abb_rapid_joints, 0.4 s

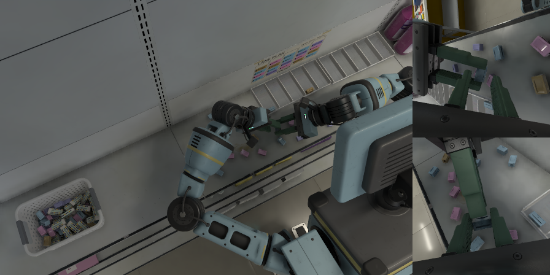R joints 106 25 -72 121 -113 63 -149, 437 77 1076, 30 70 -65, 92 -40 -1, 28. L joints 108 46 -71 102 -50 76 -148, 446 97 1085, -29 -71 -65, 26 59 -76, 31. Torso joints 427. Base. Camera 177 485 2136, 30 -16 -94, -44 -90 1
T_ROB_R: MoveAbsJ [105.9,24.6,-71.8,120.8,-113.2,62.7,-148.9], vmax, fine, tool0;
T_ROB_R: g_MoveTo 27.6;
T_ROB_L: MoveAbsJ [107.9,45.7,-71.2,101.6,-50.3,76.3,-147.7], vmax, fine, tool0;
T_ROB_L: g_MoveTo 30.7;
Set_torso [427.1];
Set_base [0.0,0.0,0.0];

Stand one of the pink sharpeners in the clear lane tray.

T_ROB_R: MoveAbsJ [108.1,28.1,-70.6,118.7,-105.6,69.5,-144.3], vmax, fine, tool0;
T_ROB_R: g_MoveTo 22.8;
T_ROB_L: MoveAbsJ [116.9,50.1,-76.4,101.4,-52.7,83.8,-129.7], vmax, fine, tool0;
Set_base [0.0,0.2,0.0];
